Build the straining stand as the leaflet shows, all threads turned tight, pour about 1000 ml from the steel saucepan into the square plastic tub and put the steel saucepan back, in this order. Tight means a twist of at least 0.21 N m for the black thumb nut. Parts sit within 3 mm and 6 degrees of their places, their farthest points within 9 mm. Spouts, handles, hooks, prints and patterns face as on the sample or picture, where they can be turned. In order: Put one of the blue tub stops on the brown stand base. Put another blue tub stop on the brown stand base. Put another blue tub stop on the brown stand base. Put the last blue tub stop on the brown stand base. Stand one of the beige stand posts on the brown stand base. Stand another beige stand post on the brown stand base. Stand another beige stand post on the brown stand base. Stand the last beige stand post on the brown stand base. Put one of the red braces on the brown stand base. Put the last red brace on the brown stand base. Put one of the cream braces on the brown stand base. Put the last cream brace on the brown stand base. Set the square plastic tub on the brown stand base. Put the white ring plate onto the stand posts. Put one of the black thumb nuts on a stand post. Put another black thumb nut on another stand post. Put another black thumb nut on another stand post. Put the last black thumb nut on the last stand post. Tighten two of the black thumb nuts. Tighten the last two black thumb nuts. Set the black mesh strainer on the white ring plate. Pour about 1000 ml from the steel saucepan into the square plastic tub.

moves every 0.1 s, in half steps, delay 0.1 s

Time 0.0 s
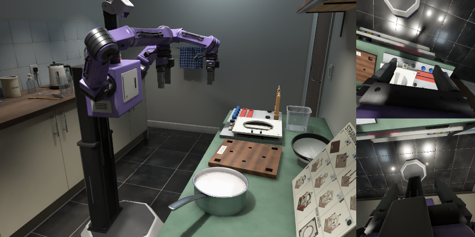C519 R484564561500600500475500403094e433512494 L548578642500600500524500597094e481511691

hold
R499502483500510500500 L494508517500498500500
R499504457500526500500 L486522543500496500460
R499506431500540500500 L477536576500494500460
R498508418500548500500 L469548599500492500483
R499508413500550500500 L468552613500492500500e456542591
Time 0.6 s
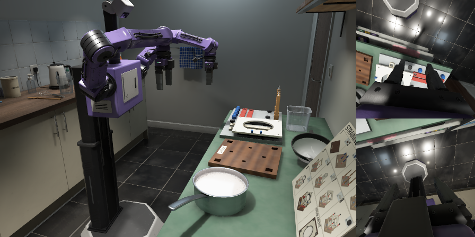C519 R484565554500600500462500408094e430514491 L546581649500600500522500597053e479512696

R500510412500550500500 L466556619500492500500e452552593
R500508415500548500500 L468554613500492500500e452556586
R500508422497544501500 L469550604502492501500e453556577
R499508428497542501500 L470546595502492501500e462598585
R498508430497540501500 L472544591502494501500e469664596
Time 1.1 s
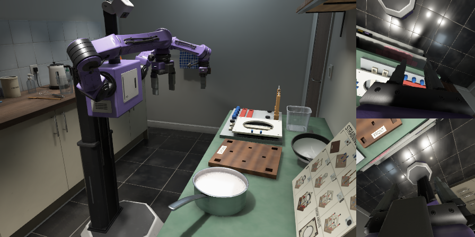C519 R484566539500600501436501424094e421520483 L540591670501600499517501599048e469522714

R499506431500540500500 L474546593502494501500e469718592
R502506427500542500500 L474548600502492501500e469736563
R502506423500546500500e470538476 L472554610502490501500e457718534
R500508415497548501500e474544474 L469556615503490499500e444676514
R499508409497550501500 L465558620503490499500e433626504
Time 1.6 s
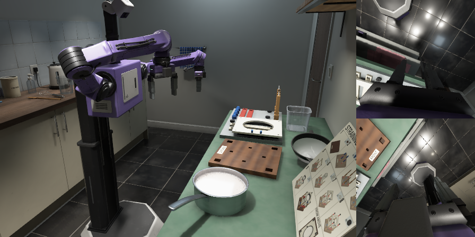C519 R484568523500600501414501449094e414526478 L534602691500600499512501599048e462562730

R499510409497550501500 L463556624504488500500e426580505
R498510411500550500500e474542481 L462556625503488502500e430558502
R500508415500550500500e478542483 L463556624503490502500e433544500
R500508415500548500500e481538485 L464556622502490501500e440542497
R500508429497540501500 L467552614502492501500e450540492
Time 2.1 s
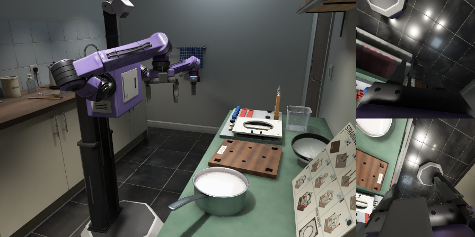C519 R484570504500600501402500482094e409535474 L526613715500600499505501600048e448582730

R500506455 L470546602502492501500
L479536577
L487522546502496501500
hold
R500498500500500500500
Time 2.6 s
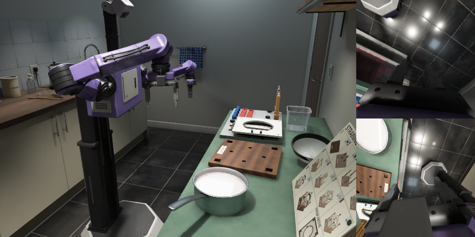C519 R484571497500600500400500496094e407539473 L521621732500600499501501600048e441589728

R499500497
hold
B500500499
B500500490
B500500476
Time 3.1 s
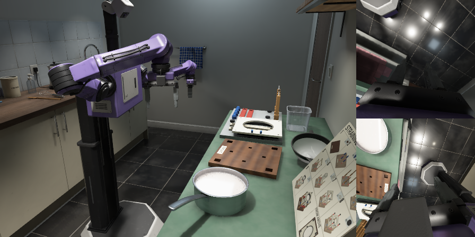C519 R484571497500600500400500496094e407539473 L521621732500600500501500600048e440589728

L501500498 B500500467
R498500496 B500500472
B502500487
R501498503 L499500502 B511500496
B524500496
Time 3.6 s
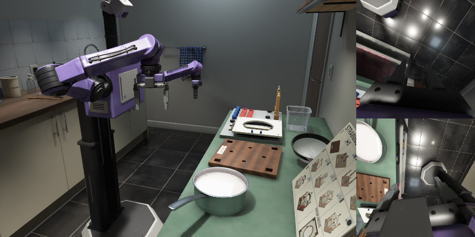C519 R475571491500600500400500503094e397539473 L531621722500600500508500600048e450589725

B538500491
B550499486
B559499483
R503504495 B566499482
B568499483
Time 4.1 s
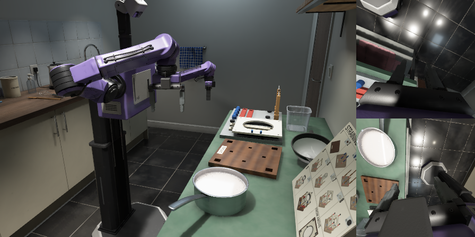C519 R492571481500600500400500507094e410538467 L557621710500600500512500599048e472589717

B568499482
B565499482
B559499485
B550499487
B538500490
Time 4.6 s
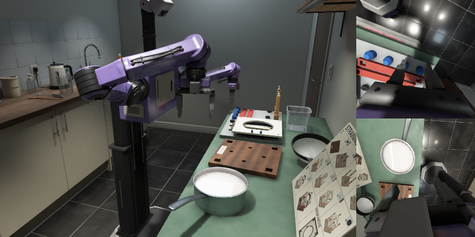C519 R515571465500600500401500513094e433538456 L593622690499600500518500598048e509589702

B525500494
B511500497
hold
hold
hold
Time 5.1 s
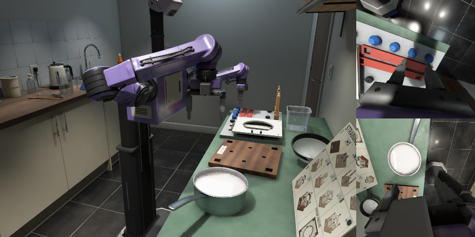C519 R521571461500600500401500515094e440538451 L602621684500600500520500598048e522589696

hold
hold
hold
hold
hold
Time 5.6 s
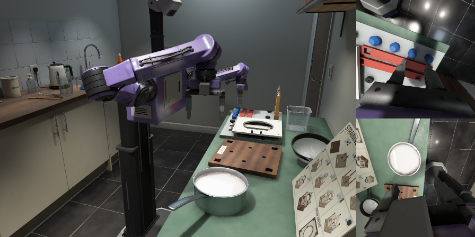C519 R521571461500600500401500515094e440539451 L602621684500600500520500598048e522589696

hold
hold
L504512524
L505524548
L507534566e494508498
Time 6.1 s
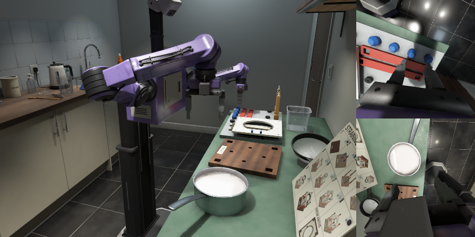C519 R521571461500600500401500515094e440538451 L602622686500600500520500598048e522589696

L507536566e494506498
L505526548
hold
hold
hold
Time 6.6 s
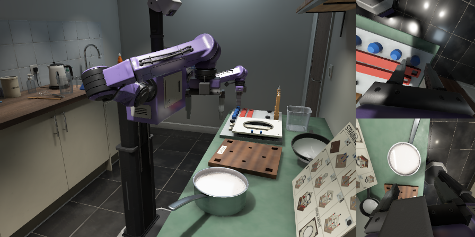C519 R521571461500600500401500515094e440538451 L603628696500600500519500598048e521590696

hold
hold
L503520499
L504540498500498500500
L502556497
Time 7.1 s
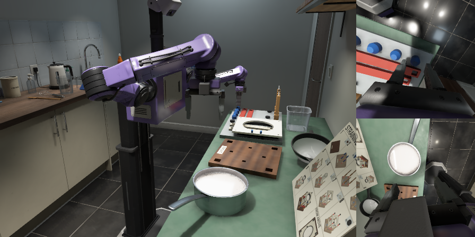C519 R520571461500600500401500515094e440538451 L603629696500600500520500598048e521591695

L501554498e494528487
L500540500
hold
hold
hold
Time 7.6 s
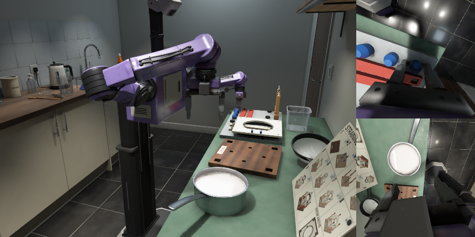C519 R521571461500600500401500515094e440538451 L603637696500600500519500598048e521595693

hold
L500500500500500500460
L500500500500500500460
L500500500500500500460
L500500500500500500490
L500500500500500500490
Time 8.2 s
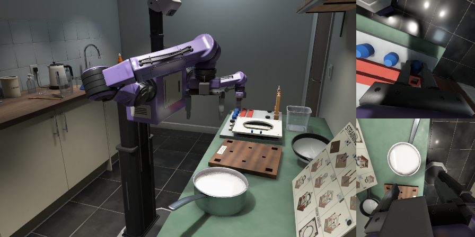C519 R520571461500600500401500515094e440538451 L603637696500600500519500598028e521595693

L500500500500500500490
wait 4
L498472499
L499446494500502500500
L503428473501508498500
L506430447500516500500e516466513
L510438411500524500500e523468508
L507448386499532502500e529466507
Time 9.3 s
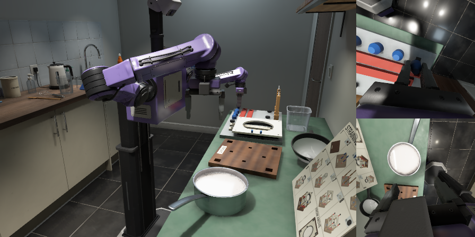C519 R520571461500600500401500515094e440538451 L604628692501600500522500598028e521590696

L501462370499534502500e530466505
L492472361499536502500e527466506
L484482359498536499500e531470501
L478486357498536499500e537466498
L475492358498536499500
